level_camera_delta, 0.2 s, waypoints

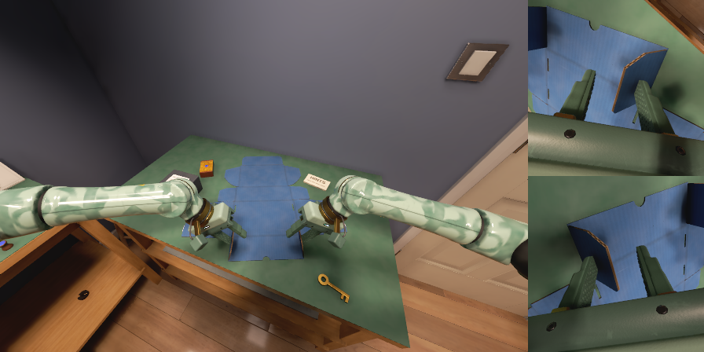R 99 476 262, -53 85 -2, -85 -53 -3, 46. L -85 476 259, 53 85 1, -85 53 -3, 46. Base. Camera 541, 0 68 74, 100 0 0

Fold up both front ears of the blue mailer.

R477513499500500494499 L523511500500500506499 B500500500
